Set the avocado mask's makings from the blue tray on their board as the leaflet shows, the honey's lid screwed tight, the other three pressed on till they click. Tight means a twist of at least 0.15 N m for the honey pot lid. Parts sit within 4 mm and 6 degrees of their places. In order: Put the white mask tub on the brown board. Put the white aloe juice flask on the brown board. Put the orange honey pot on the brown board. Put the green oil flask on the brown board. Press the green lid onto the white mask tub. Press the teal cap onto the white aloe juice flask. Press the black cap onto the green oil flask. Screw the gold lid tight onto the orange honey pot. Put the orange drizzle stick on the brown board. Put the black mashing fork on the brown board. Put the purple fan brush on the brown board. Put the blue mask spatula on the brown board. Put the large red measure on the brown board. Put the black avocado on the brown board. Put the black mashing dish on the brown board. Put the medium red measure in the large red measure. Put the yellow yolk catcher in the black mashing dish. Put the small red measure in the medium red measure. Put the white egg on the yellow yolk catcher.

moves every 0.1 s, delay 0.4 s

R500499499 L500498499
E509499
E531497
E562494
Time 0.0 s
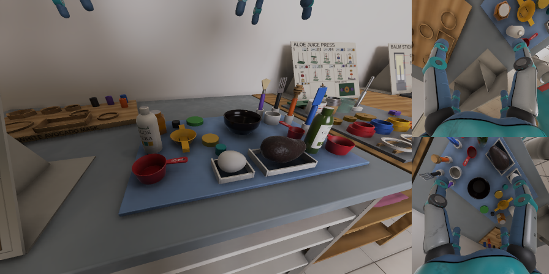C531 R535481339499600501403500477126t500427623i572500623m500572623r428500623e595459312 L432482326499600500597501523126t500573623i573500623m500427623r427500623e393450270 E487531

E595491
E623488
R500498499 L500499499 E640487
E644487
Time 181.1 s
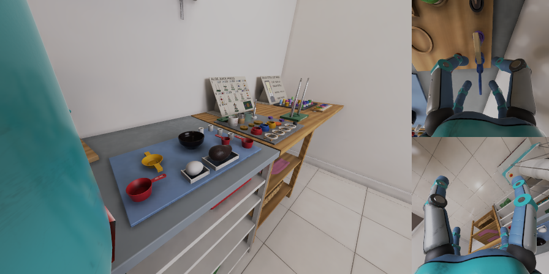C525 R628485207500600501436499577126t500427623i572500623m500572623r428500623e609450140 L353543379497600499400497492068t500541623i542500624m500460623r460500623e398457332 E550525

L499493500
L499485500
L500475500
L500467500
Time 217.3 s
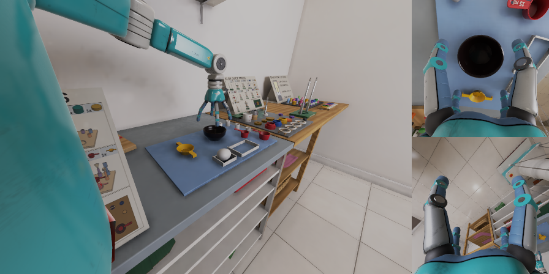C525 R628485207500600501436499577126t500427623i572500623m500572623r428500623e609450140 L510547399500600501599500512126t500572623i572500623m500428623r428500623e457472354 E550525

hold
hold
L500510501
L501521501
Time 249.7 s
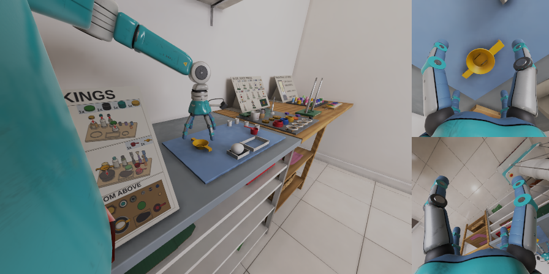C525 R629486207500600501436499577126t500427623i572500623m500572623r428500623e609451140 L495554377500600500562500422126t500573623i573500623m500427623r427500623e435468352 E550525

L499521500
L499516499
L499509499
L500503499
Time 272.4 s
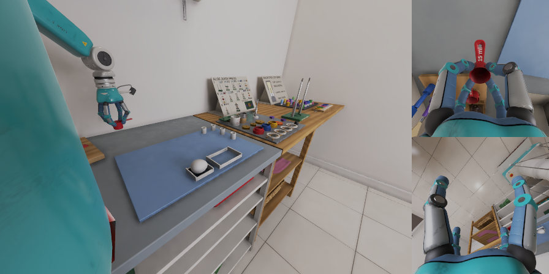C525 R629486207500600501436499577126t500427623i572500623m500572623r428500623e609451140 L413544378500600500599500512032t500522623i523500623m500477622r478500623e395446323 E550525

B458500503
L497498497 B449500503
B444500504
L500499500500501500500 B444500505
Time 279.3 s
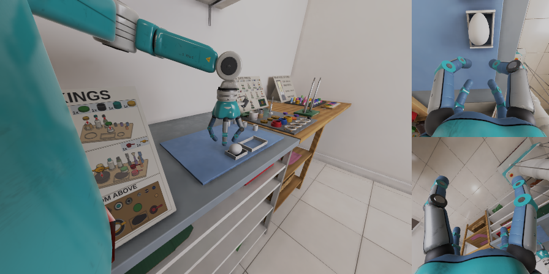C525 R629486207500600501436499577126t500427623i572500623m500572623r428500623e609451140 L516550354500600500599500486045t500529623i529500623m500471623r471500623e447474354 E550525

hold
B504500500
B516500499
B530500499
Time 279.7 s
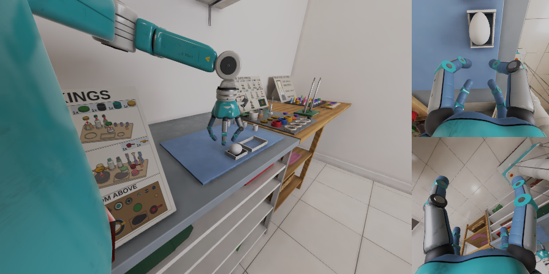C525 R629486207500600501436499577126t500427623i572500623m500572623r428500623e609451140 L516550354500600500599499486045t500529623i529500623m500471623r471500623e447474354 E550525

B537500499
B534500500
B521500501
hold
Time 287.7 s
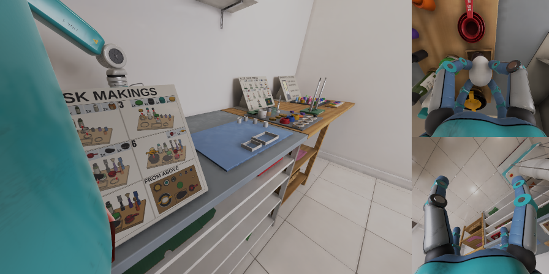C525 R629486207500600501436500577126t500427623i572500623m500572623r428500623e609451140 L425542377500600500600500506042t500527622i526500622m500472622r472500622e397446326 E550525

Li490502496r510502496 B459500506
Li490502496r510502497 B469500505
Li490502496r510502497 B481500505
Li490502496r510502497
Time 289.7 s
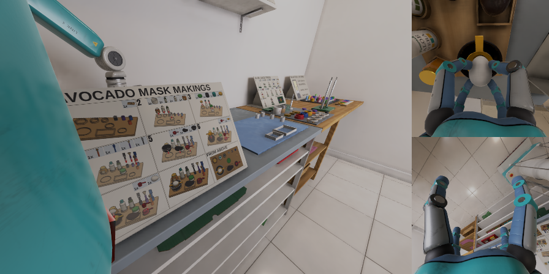C525 R629486207500600501436499577126t500427623i572500623m500572623r428500623e609451140 L423546376502600499600498507042t500527622i526500622m500472622r472500622e397447326 E550525

L500504500i490503496r510503497
Li490503496r510503497
L499498499i490503496r510503497
Li490503497r510503497
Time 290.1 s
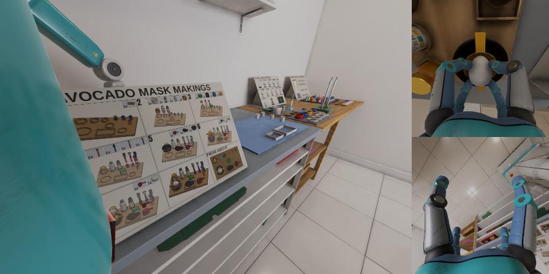C525 R629486207500600501436499577126t500427623i572500623m500572623r428500623e609451140 L423553375504600498600496506042t500527622i526500622m500472622r472500622e398449329 E550525

Li490503497r510503497
Li490503496r510503496
L499498500i490503496r510503497
Li490503496r510503497
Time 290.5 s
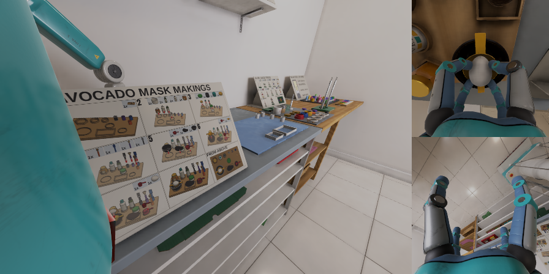C525 R629486207500600501436499577126t500427623i572500623m500572623r428500623e609451140 L423553375504600499600496506042t500527622i526500622m500472622r472500622e398449329 E550525

Li490503496r510503497
L499498499i490503496r510503497
Li490503496r510503497
Li491503496m500508497r510503497
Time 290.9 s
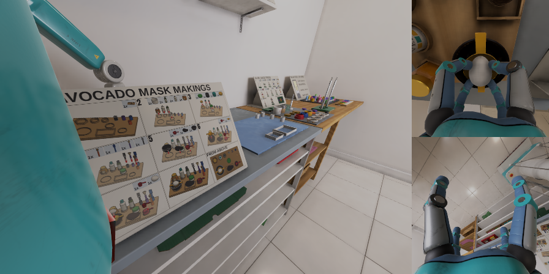C525 R629486207500600501436500577126t500427623i572500623m500572623r428500623e609451140 L422553375504600499600496506042t500527622i526500622m500472622r472500622e398449329 E550525

Lt500497499i496501499m500504499r505501499
Lt500501500i500500501m500500501r499500500
Lt500502500i501500500m500499500r498500500
Lt500502500i502500500m500498500r498500500
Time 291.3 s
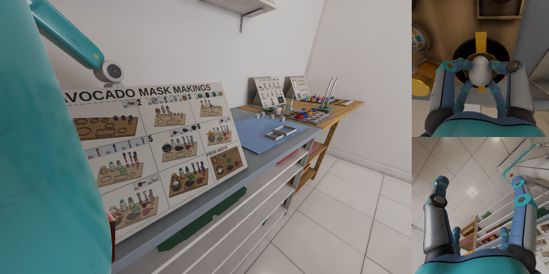C525 R629486207500600501436499577126t500427623i572500623m500572623r428500623e609451140 L422553375504600499600496506042t500527622i526500622m500472622r472500622e398449329 E550525

hold
hold
L500493500t500501500i502500500
L500484500t500502500m500499500r499500500
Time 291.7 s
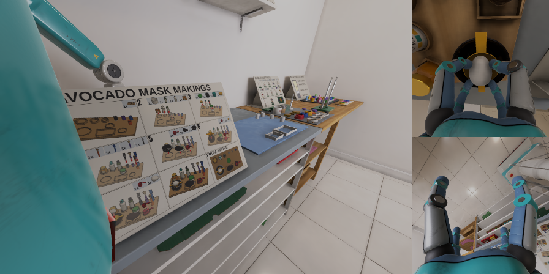C525 R629486207500600501436499577126t500427623i572500623m500572623r428500623e609451140 L422553375504600499600496506045t500529623i528500622m500471623r470500623e398449329 E550525

L499472500i502500500
L499461499i502500501
L500456499m500499501
L500455500
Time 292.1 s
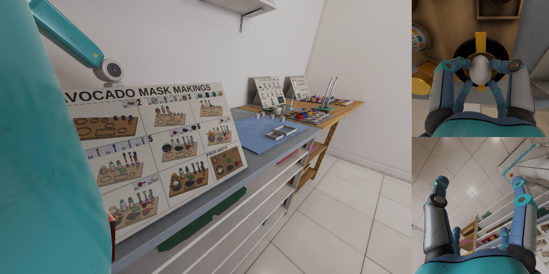C525 R629486207500600501436500577126t500427623i572500623m500572623r428500623e609451140 L422550375504600498600496506048t500531623i530500622m500470623r470500623e398448327 E550525

L499462500r499500500
L499472499
L500483500e496500494
L500492500
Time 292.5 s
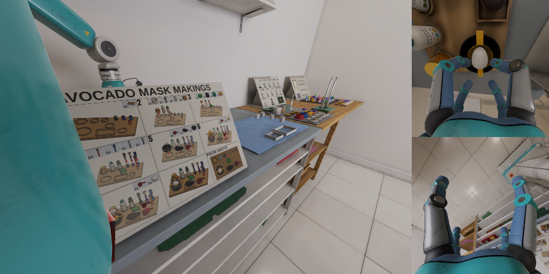C525 R629486207500600501436500577126t500427623i572500623m500572623r428500623e609451140 L422533375504600499600496507050t500532623i532500623m500468623r469500623e394442320 E550525

hold
hold
L500499499500499500500t500501501i501500500m500499500r499500501
L500498500500494500500t500510501i510500500m500490500r490500501
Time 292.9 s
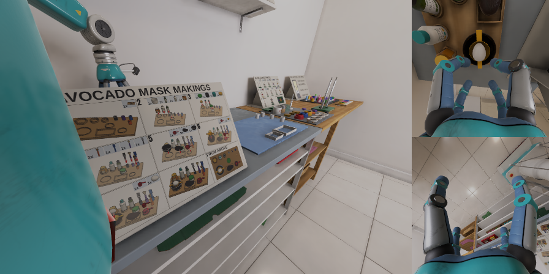C525 R629486207500600501436500577126t500427623i572500623m500572623r428500623e609451140 L422525375504600499600496506050t500532623i532500623m500468624r468500623e392441317 E550525

L500496501499486499500t500518501i518500500m500482500r482500501
L500495501499477499500t500524500i524500500m500475500r476500500
L501494501500471500500t500526499i527500499m500473499r473500499
L502493501500467500500t500522500i526500499m500475499r475500499
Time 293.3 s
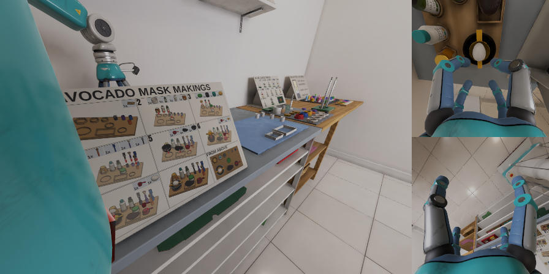C525 R629486207500600501436499577126t500427623i572500623m500572623r428500623e609451140 L422525375504600499599496510055t500534623i534500623m500466624r466500624e393441317 E550525

L502492500499465500500m500483499r483500499
L502492501499464499500t500508499
L501493501499464499500i502500500
L501493501499465500500e500498499
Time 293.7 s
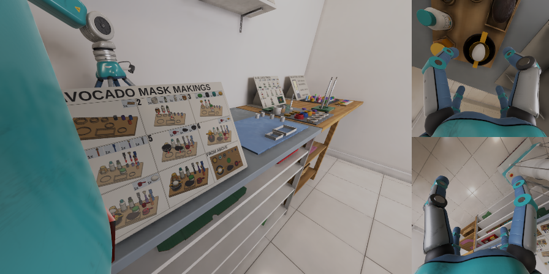C525 R629486207500600501436499577126t500427623i572500623m500572623r428500623e609451140 L423523376505600500587496548116t500565624i564500624m500436624r436500624e393439316 E550525

L502492501499465500500e499499499
L502492501499464500500
L502493501499464500500
L502493501499464500500
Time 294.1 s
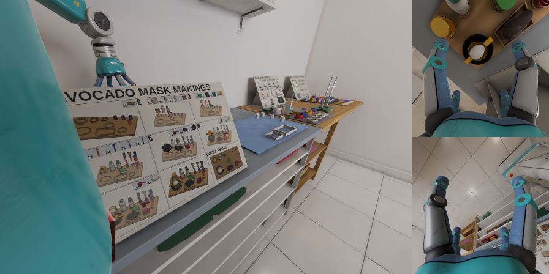C525 R629486207500600501436499577126t500427623i572500623m500572623r428500623e609451140 L424521377505600501550497586126t500573623i573500623m500427623r427500623e394438316 E550525

L502493501499464500500
L501492502499464500500
L501492502499464500500
L502492501499464500500
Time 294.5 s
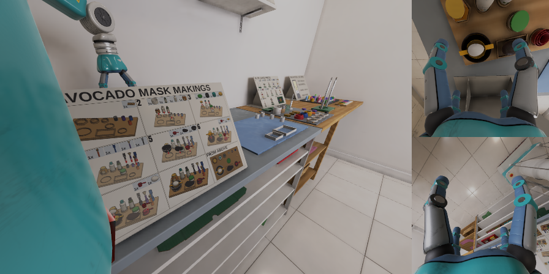C525 R629486207500600501436500577126t500427623i572500623m500572623r428500623e609451140 L425518377504600502500498600126t500573623i573500623m500427623r427500623e394437316 E550525

L502493501499464499500e501499500
L501493501499464499500
L501493501498464500500
L502492501498464500500
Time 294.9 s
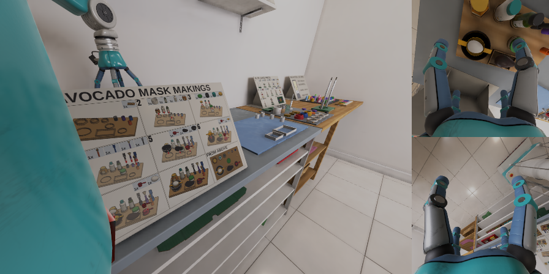C525 R629486207500600501436500577126t500427623i572500623m500572623r428500623e609451140 L425516378502600503449499586126t500573623i573500623m500427623r427500623e396435316 E550525

L502492501498465500500
R500499500 L501493501498466500500
L501493501499468500500
L501494501499473500500
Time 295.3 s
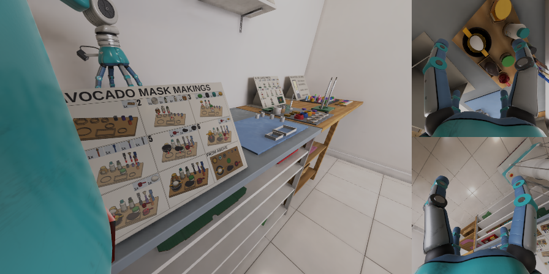C525 R629486207500600501436500577126t500427623i572500623m500572623r428500623e609451140 L426513379501600502412500547126t500573623i573500623m500427623r427500623e397434316 E550525

L500495501499480500500e500502501
L500497500499490500500
L500498500500497500500
hold
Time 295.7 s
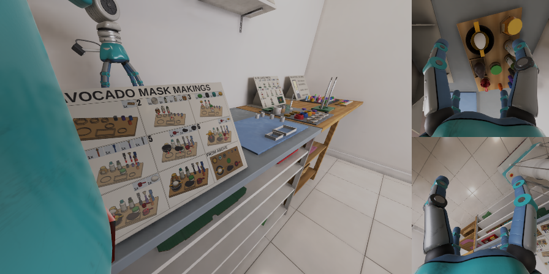C525 R629486208500600501436500577126t500427623i572500623m500572623r428500623e609451140 L427511379500600500400500503126t500573623i573500623m500427623r427500623e399433317 E550525

hold
hold
hold
hold
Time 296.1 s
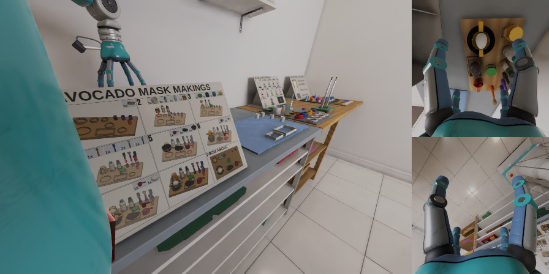C525 R629486208500600501436499577126t500427623i572500623m500572623r428500623e609451140 L427510379500600500400500493126t500573623i573500623m500427623r427500623e398433317 E550525

hold
hold
hold
hold
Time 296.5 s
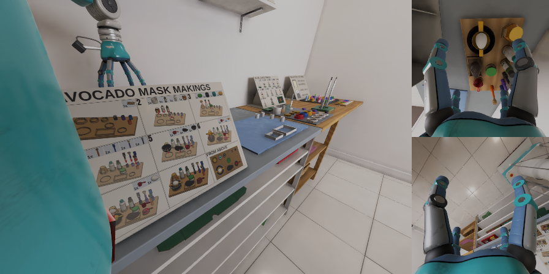C525 R629486208500600501436499577126t500427623i572500623m500572623r428500623e609451140 L427510379500600500400500494126t500573623i573500623m500427623r427500623e398433317 E550525

hold
hold
hold
hold
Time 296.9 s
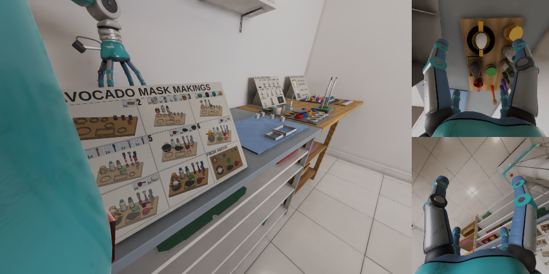C525 R629486208500600501436499577126t500427623i572500623m500572623r428500623e609451140 L427510379500600500400500494126t500573623i573500623m500427623r427500623e398433317 E550525

hold
hold
hold
hold
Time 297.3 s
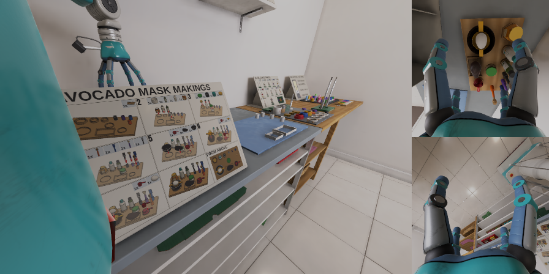C525 R629486208500600501436499577126t500427623i572500623m500572623r428500623e610451140 L427510379500600500400500494126t500573623i573500623m500427623r427500623e398433317 E550525

done
